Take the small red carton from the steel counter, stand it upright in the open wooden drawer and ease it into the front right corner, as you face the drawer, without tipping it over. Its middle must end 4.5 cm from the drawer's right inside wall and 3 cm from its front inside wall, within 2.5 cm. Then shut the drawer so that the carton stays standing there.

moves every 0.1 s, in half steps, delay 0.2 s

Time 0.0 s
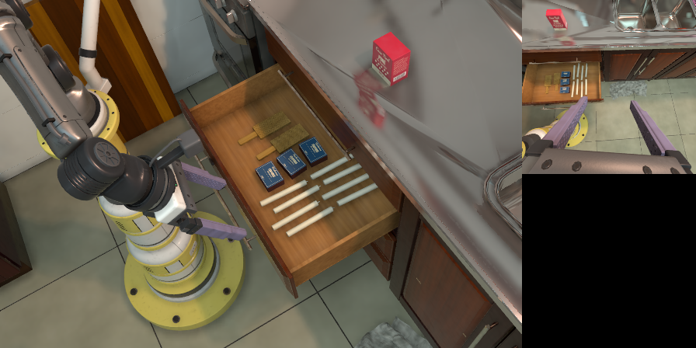C558 R462674341548586519535501406080e394593384

hold
R503502505498496499500
R510506516493488496500
R522512536485472491500
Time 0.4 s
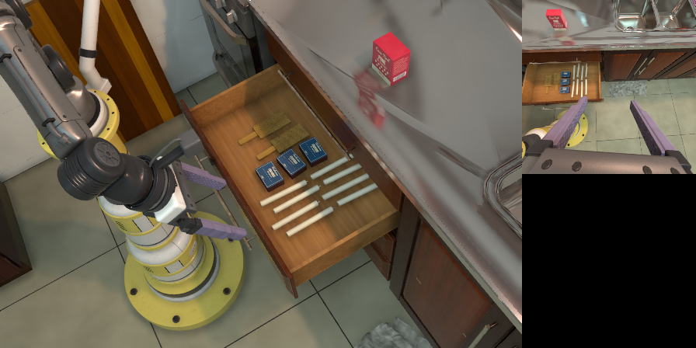C558 R462674341548586519535501406080e394593384

R533518557478456487500
R544522573471444483500
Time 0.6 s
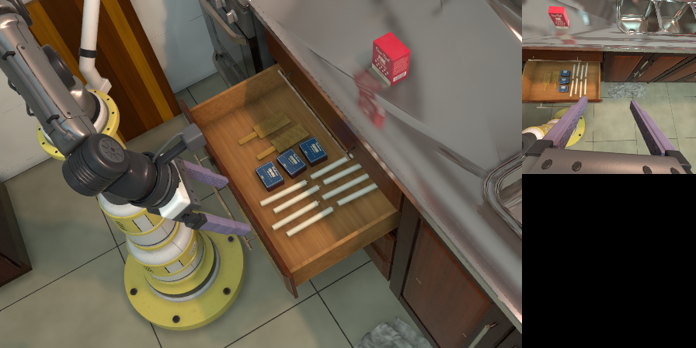C558 R463675342548586519539499408080e394593385

R548526583468436479500
R551526586465434476500
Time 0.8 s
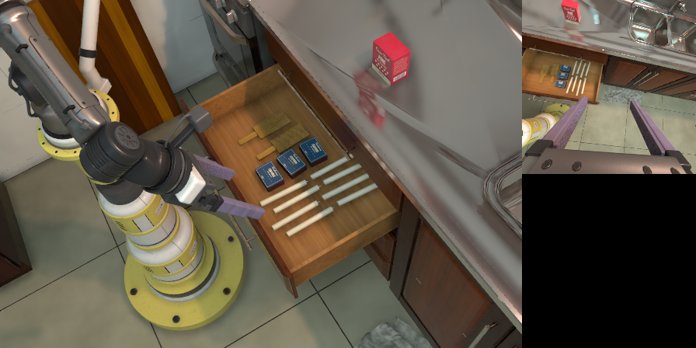C558 R468677350549585520557486419080e395593388

R552528588463434477500
R550528588463434477500
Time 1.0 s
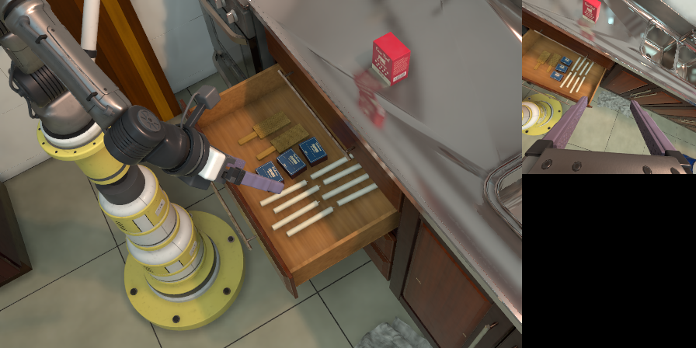C558 R474680359551584522573472438080e396593391

R550528588463432477500
R552528588460434475500
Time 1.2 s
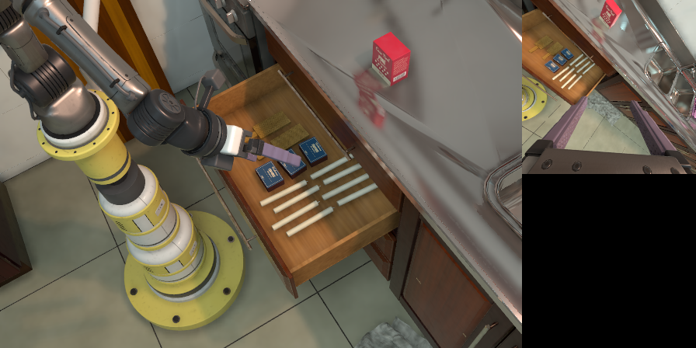C558 R478683367552583522581461456080e398594394

R554526587460434475500
R552526588460434475500
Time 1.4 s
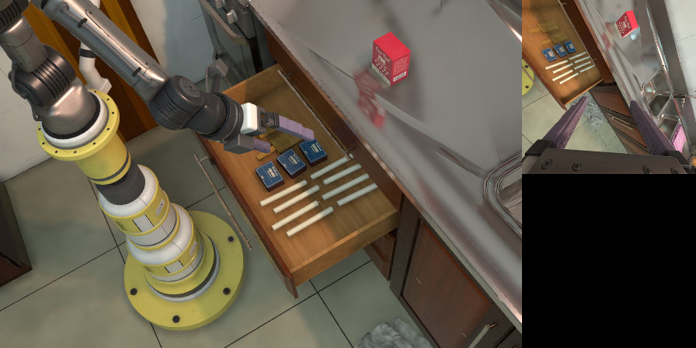C558 R485687379553581524584447491080e401595397

R550528588462436473500
R552528588459436471500
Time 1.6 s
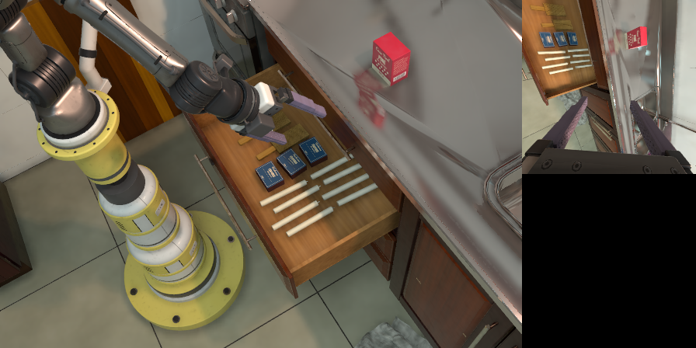C558 R491690388555580525578441520080e403597400

R552526588459438471500
R552526588460438473500
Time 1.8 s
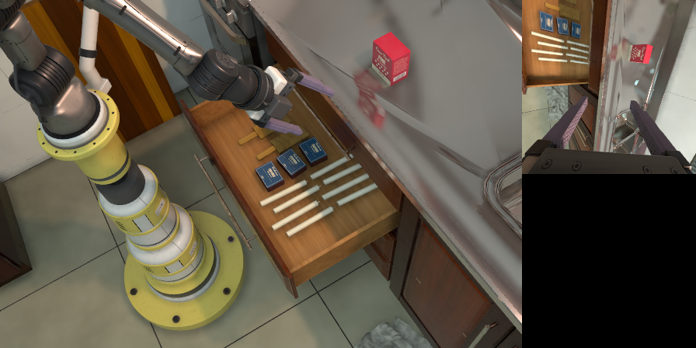C558 R497693398556578527564438546080e406599402

R551528586458438472500
R552528588457438470500
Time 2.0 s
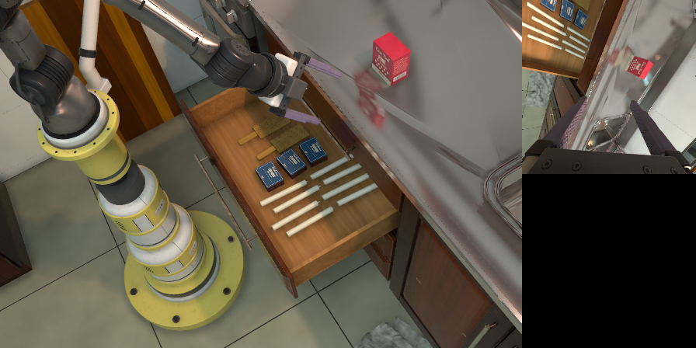C558 R503696408558577528544442569080e410603406

R552526588457440470500
R551528586455440470500
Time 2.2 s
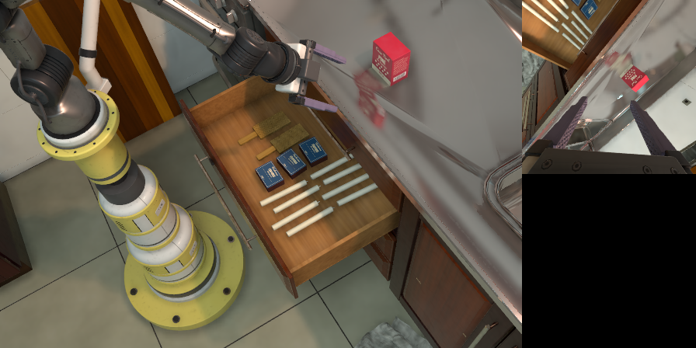C558 R509699417559575529520451585080e413607409

R550528588455440470500
R550528582459446471500
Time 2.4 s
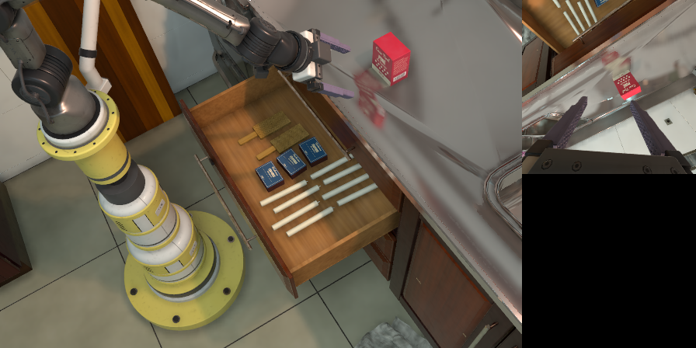C558 R513701424560574530501462592080e417612413

R550532572467456476500
R541532554478470485500
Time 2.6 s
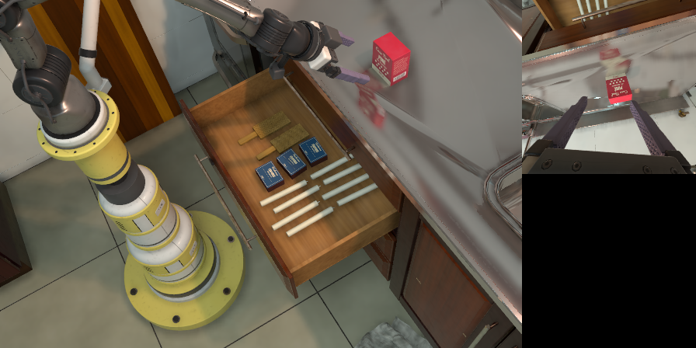C558 R519704434561573531476479595080e420617416

R528526530490486492500
R517514510
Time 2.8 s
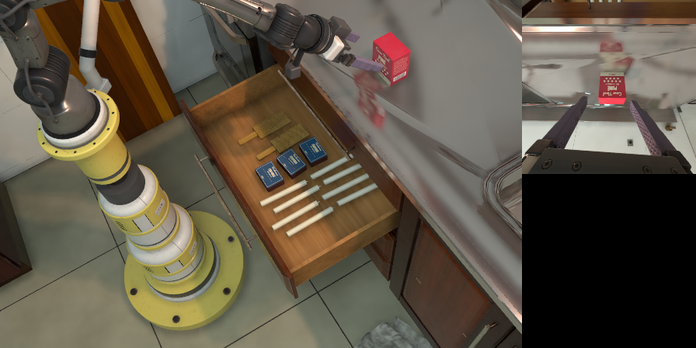C558 R524708442562571532459495591080e424623420

R507506502
hold
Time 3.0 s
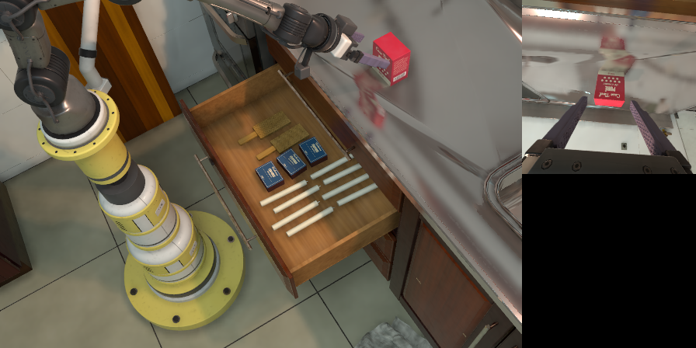C558 R528711446562571533453501588080e427626422

hold
R502500499
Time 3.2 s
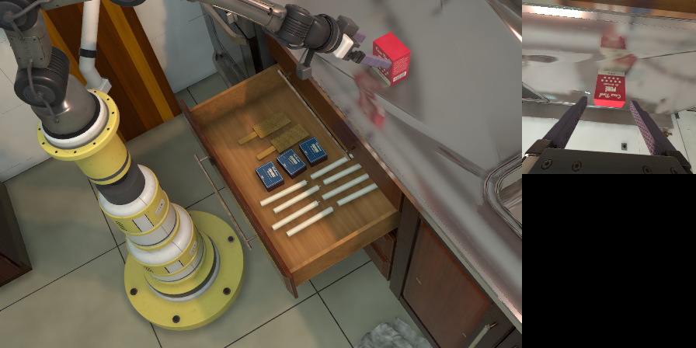C558 R528712446562571533453500588080e428627422

R507506504
R517514510
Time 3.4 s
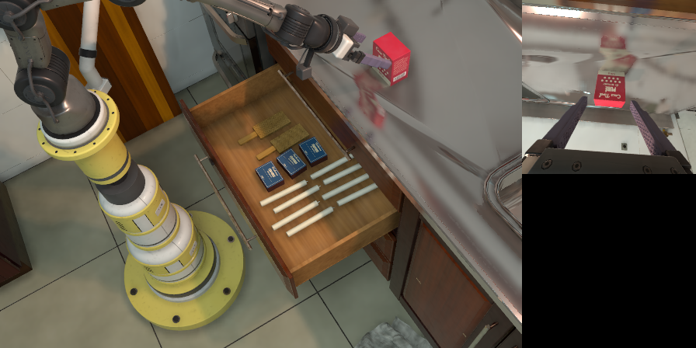C558 R528712446563571533453500588080e428628422

R527524518
R536532520
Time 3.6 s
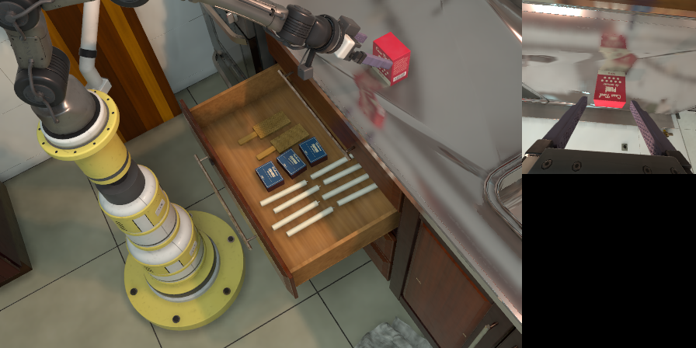C558 R530713447563571533453500588080e429628422

R536534520
R532530519
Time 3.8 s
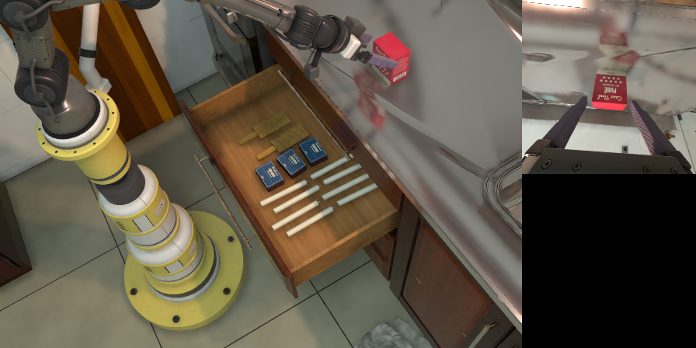C558 R533716449562571533453500588080e432631423

R527528516
R524526512
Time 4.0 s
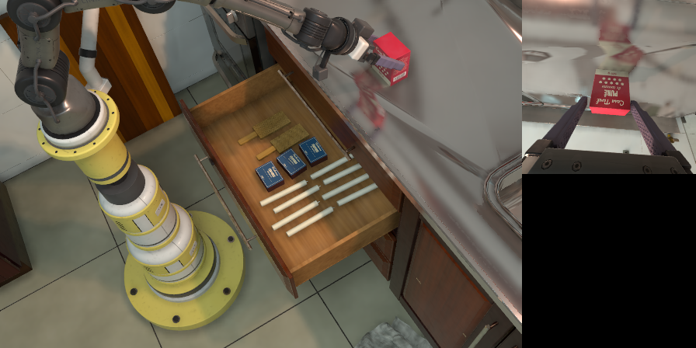C558 R536718450562571533453500588080e436634424

R521522511
R517518508
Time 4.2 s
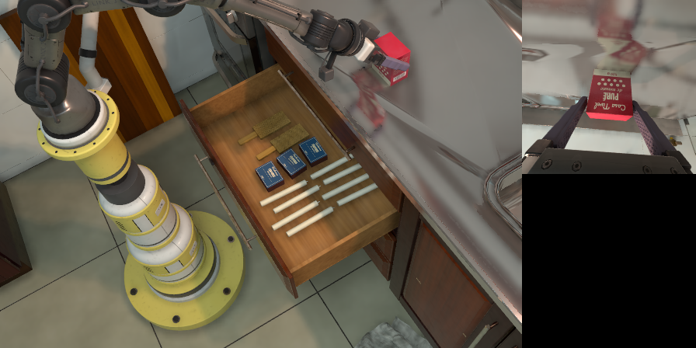C558 R540722453562571533453500588080e439638425

R509510504
hold
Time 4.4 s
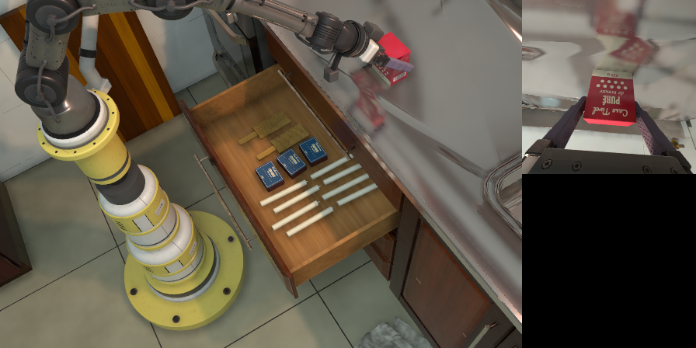C558 R542724453562571533453500588080e441640426

hold
R500500500500500500495
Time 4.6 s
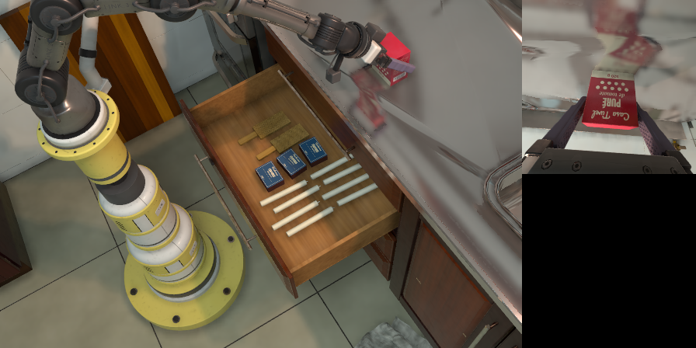C558 R543726454562571533453500588080e442642426

hold
R500500500500500500495
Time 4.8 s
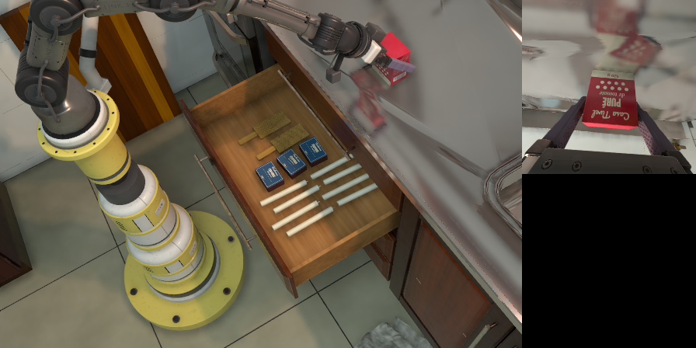C558 R543725454563571533453500588079e442642426

hold
R500500500500500500495
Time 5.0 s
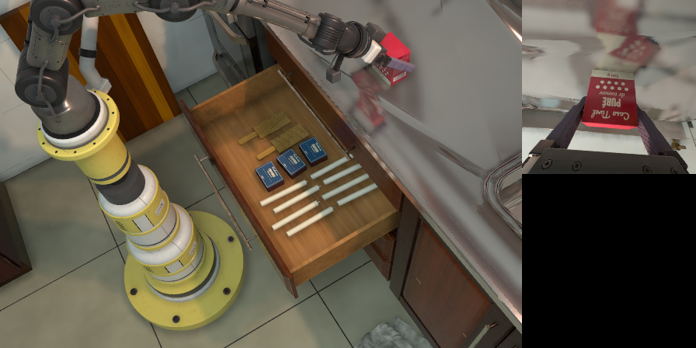C558 R543725454563571533453500588075e442642426

hold
R498498501500500500495
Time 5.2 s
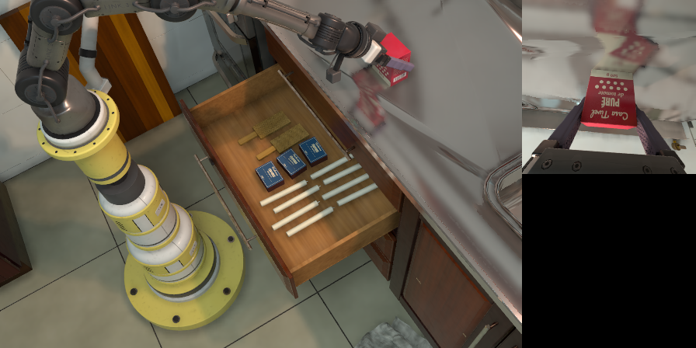C558 R543725454563571533453500588071e442642426

R494492500
R491482498
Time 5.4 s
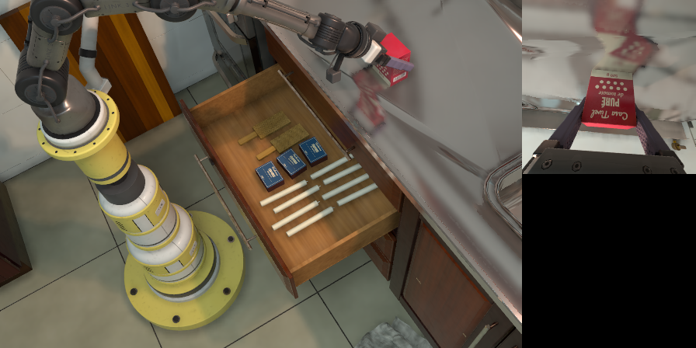C558 R543725454563571533453500588070e442642426

R484468496
R478460493
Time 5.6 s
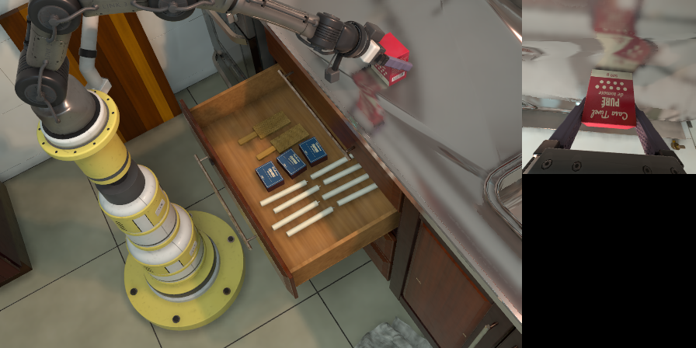C558 R542725454562571533453500588070e442641426

R480464495
R485478498
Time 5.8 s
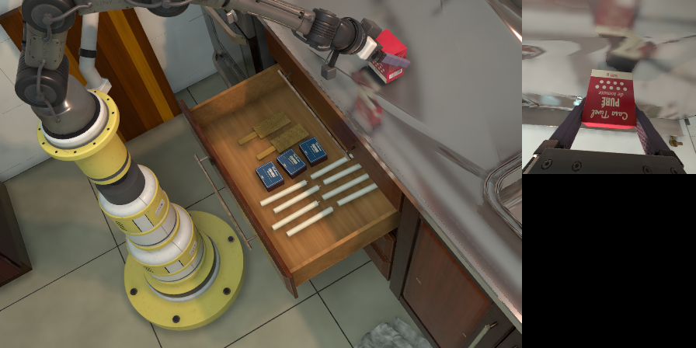C558 R540721453563571533453500588070e440639426

R494490500
hold
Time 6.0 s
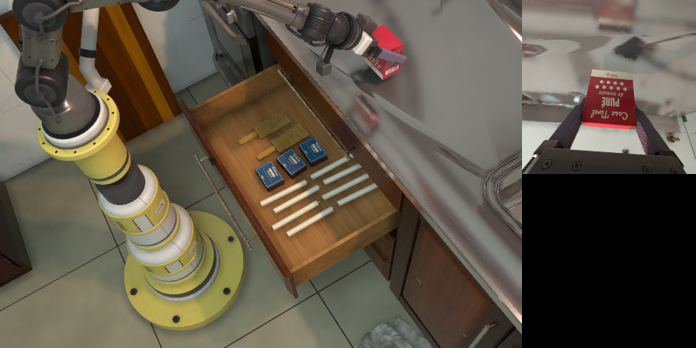C558 R538718453563571533453500588070e437635425

R500498500
hold
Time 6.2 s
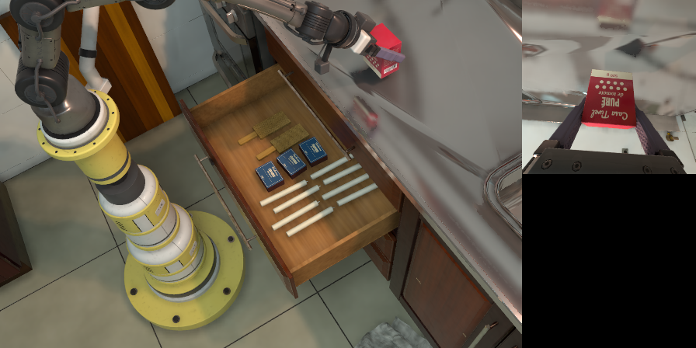C558 R537717453563571533453500588070e437634425

R498498499500502500500
R491500488500510500500
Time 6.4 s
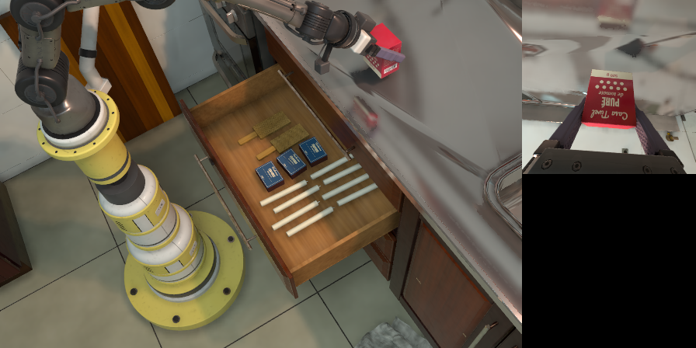C558 R537717453562571533453500588070e437634425

R484500477500518500500
R474500465500528500500
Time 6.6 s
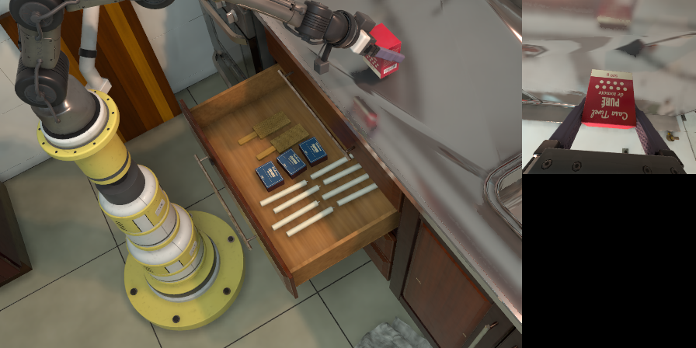C558 R537717453563571532455500589070e436633425

R466500455500536500500
R460500448500538500500
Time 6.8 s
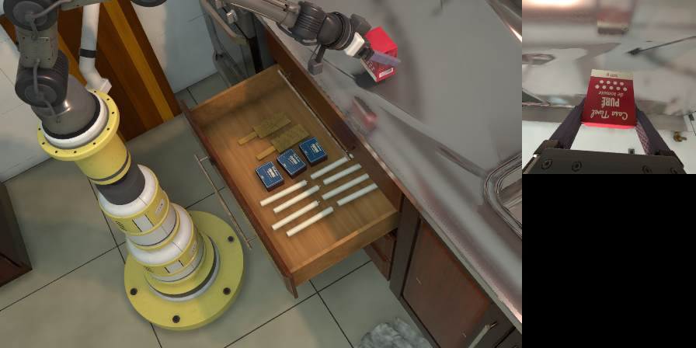C558 R535717449565571527462500593070e434632425

R457500447500538500500
R454502442500538500500
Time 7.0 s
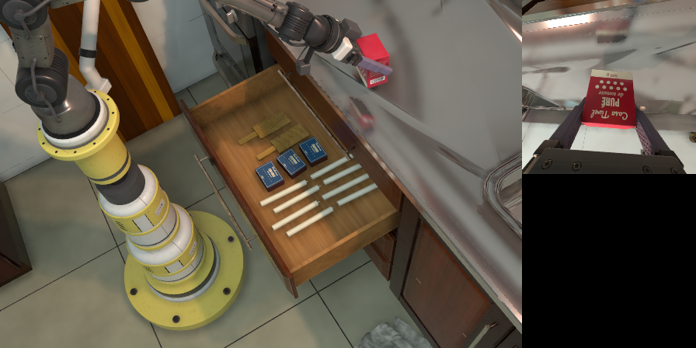C558 R532717446568571520472500596070e431629426

R449502437500538500500
R440502429500538500500
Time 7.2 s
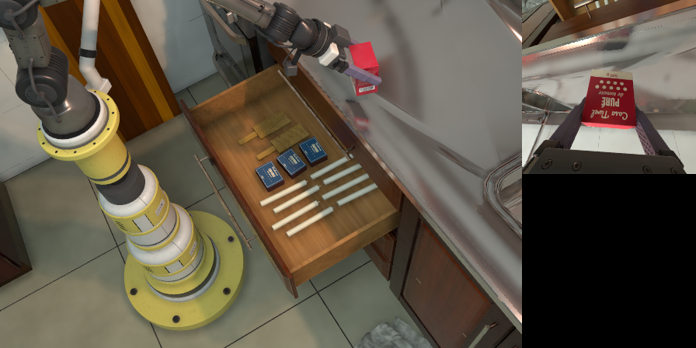C558 R526717438571570507490500599070e427627426

R435502424499538502500
R432508421499538502500e462488489
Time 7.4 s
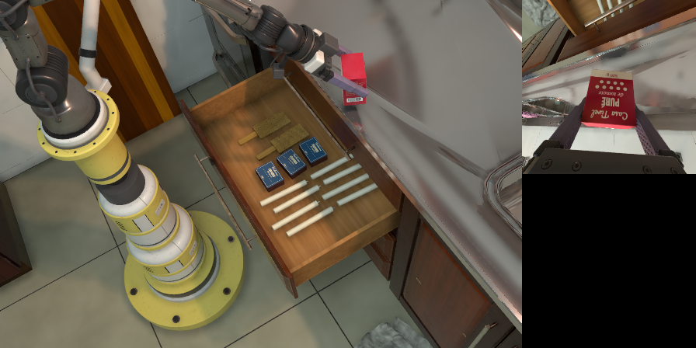C558 R520717431571570497504500600070e423624426

R434516420500540500500e464500489
R439534423500540500500e479514491
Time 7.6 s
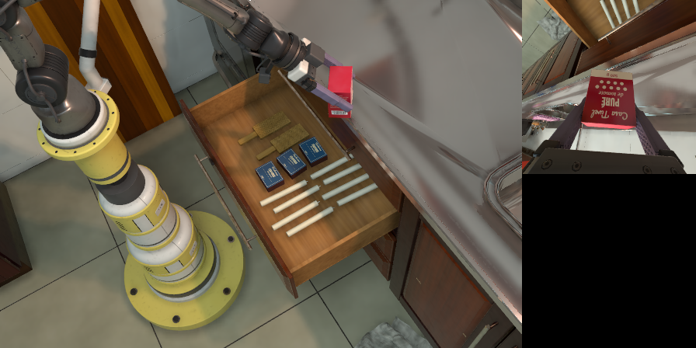C558 R514717425570571489515500599070e419621425

R447552429500538500500
R457572439500536500500
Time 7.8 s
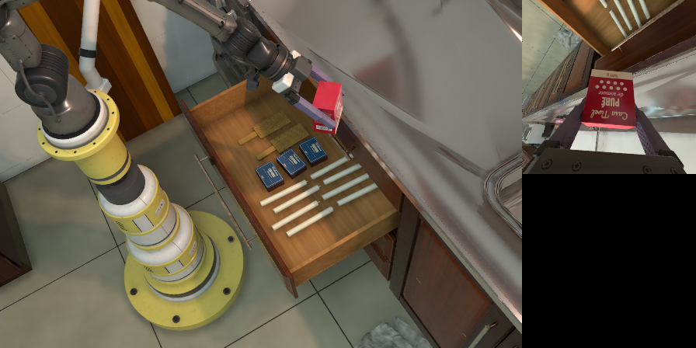C558 R505720414567570477533500594070e415622423

R466588447500536500500
R474598455498534501500e551566505
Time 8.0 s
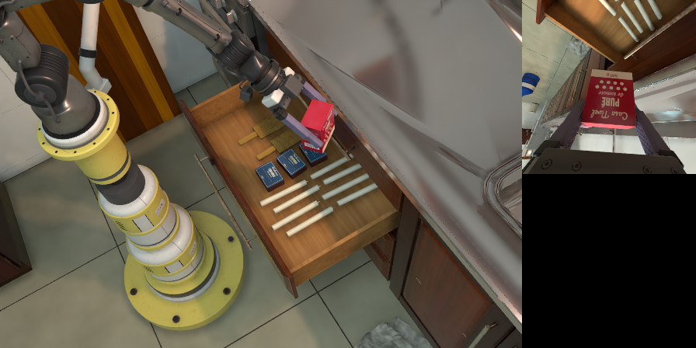C558 R500726407563571467546500589070e414625423

R479602460498532501500e557572506
R480604462500530500500e559574503
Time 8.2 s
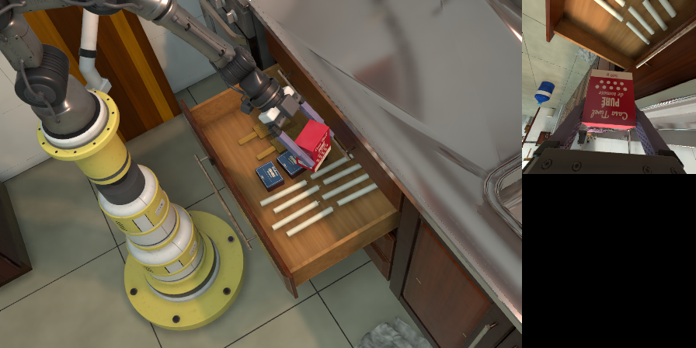C558 R496737401558571459558500581070e417631423

R477604460502530499500
R479602460500530500500
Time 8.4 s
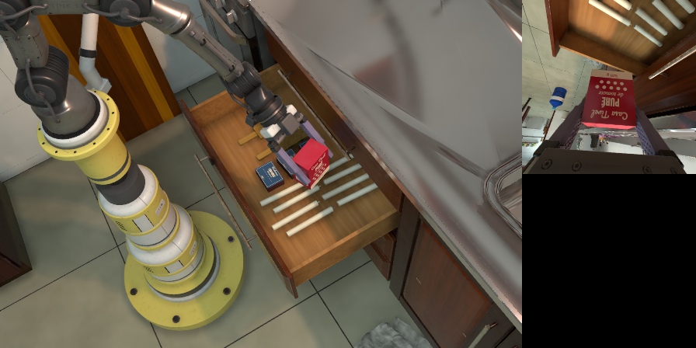C558 R495745398554570454565500576070e423639423

R480602462500530500500
R480600462500528500500
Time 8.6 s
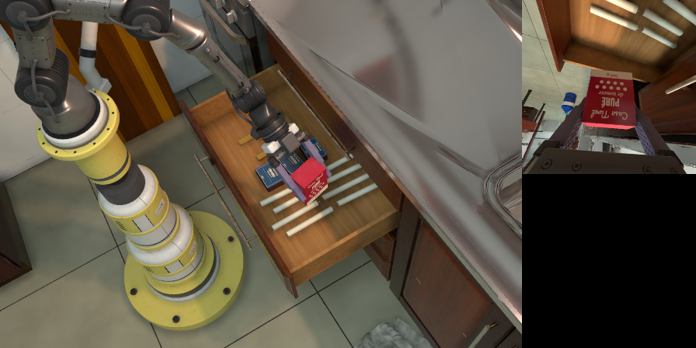C558 R492760392547571447575500566070e429648423

R479600460500524500500
R480594456500516500500
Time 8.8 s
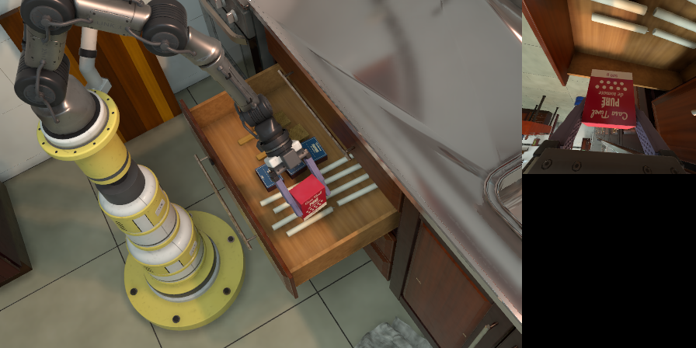C558 R489771388540570441583500556070e434658423

R482586455502508499500
R485578458502504499500
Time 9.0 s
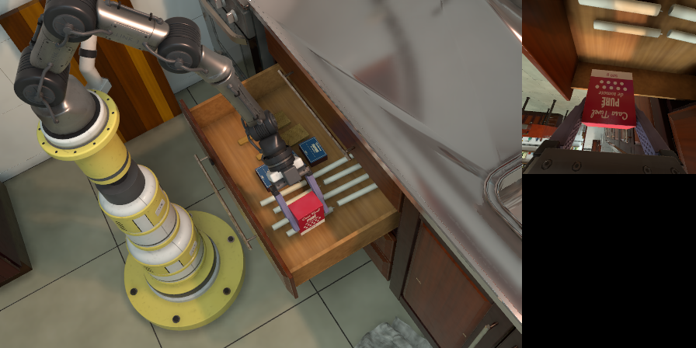C558 R487782383535570438587500549070e438668422

R489570466
R493558479
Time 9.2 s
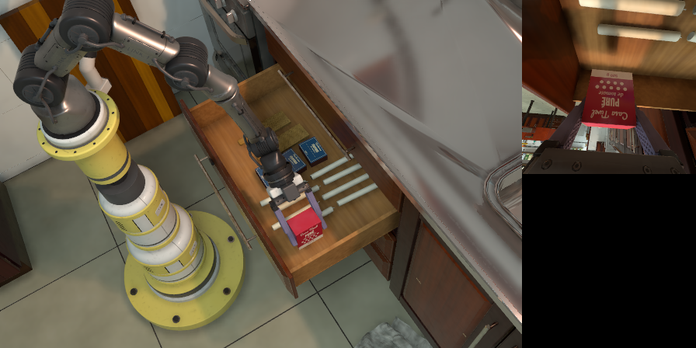C558 R486789379534570437588500547070e439677418

R498546492e492548494
R499534498
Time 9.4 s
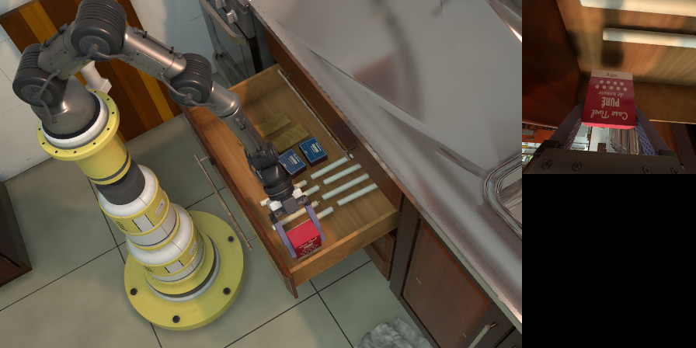C558 R484799375533571437589500546070e439685416

R500522500
R500514500
